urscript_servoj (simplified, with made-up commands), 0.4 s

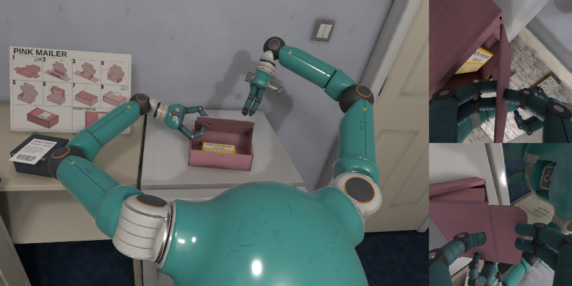R joints 140 63 -82 77 -33 100 74, 478 -92 197, -42 42 -80, -82 21 54, 37, tips 0 -28 129, 12 27 131, -12 27 130. L joints 95 61 -47 88 -35 63 -24, 538 16 117, -20 -94 -28, 62 -34 70, 4, tips 0 11 129, 12 -9 132, -12 -10 127. Torso joints 321. Base. Camera -294 237 627, 80 -25 -55, -22 -97 11
right: servoj([2.4359, 1.1033, -1.4349, 1.3425, -0.5695, 1.7475, 1.2843])
right: rq_move(179)
right: set_thumb([0.000, -0.028, 0.129])
right: set_index([0.012, 0.027, 0.131])
right: set_middle([-0.012, 0.027, 0.130])
left: servoj([1.6604, 1.0682, -0.8273, 1.5368, -0.6055, 1.0930, -0.4104])
left: rq_move(248)
left: set_thumb([0.000, 0.011, 0.129])
left: set_index([0.012, -0.009, 0.132])
left: set_middle([-0.012, -0.010, 0.127])
set_torso([0.321])
set_base([0.000, 0.000, 0.0000])

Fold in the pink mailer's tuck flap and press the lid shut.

right: servoj([2.4263, 0.8650, -1.4411, 1.1496, -0.5649, 1.7715, 1.3050])
right: rq_move(180)
right: set_thumb([0.000, -0.027, 0.129])
right: set_index([0.012, 0.027, 0.130])
right: set_middle([-0.012, 0.027, 0.131])
left: servoj([1.6634, 1.0657, -0.8307, 1.5320, -0.6098, 1.0962, -0.4105])
left: rq_move(255)
left: set_thumb([0.000, 0.000, 0.123])
left: set_index([0.012, 0.003, 0.124])
left: set_middle([-0.012, -0.001, 0.122])
set_base([0.000, 0.000, -0.0002])
